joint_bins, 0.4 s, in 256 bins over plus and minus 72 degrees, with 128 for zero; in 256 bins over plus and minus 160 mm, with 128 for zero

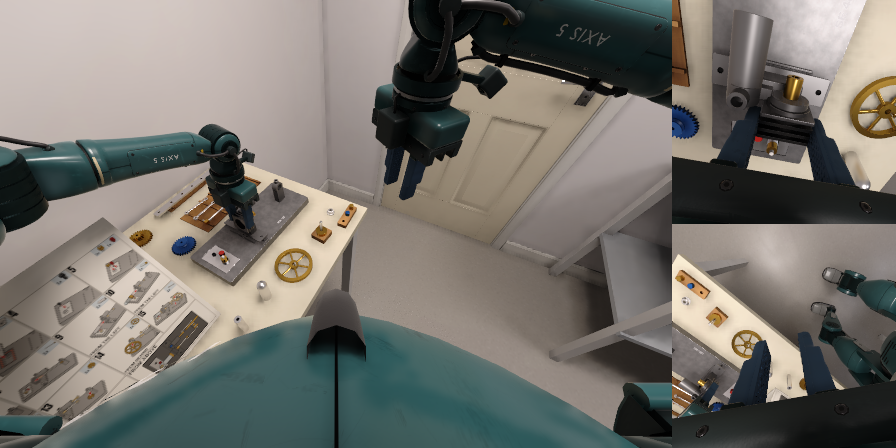R joints 101 33 -83 109 -76 99 -40, 396 -93 344, -1 1 -100, -88 -47 1, 28. L joints 82 35 -103 71 -91 77 8, 534 242 102, -8 6 -100, -49 -87 -1, 44. Torso joints 491. Base. Head 0 50. Camera 107 0 595, 64 0 -77, 0 -100 0

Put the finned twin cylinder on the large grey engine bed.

128 128 128 128 128 128 128 64 127 129 127 130 126 126 130 79 128 128 128 128 128 128
